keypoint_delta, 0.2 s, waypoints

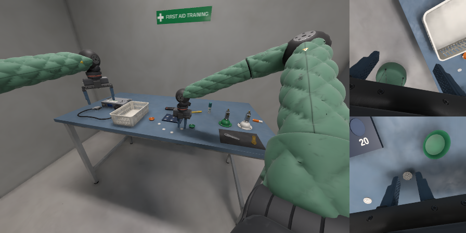R 49 416 667, 0 100 0, 94 0 -33, 32. L -415 222 633, 0 100 0, 81 0 58, 110. Camera 441, 0 46 89, 100 0 0

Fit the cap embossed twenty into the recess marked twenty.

R500510501 L500501500500499501500499501
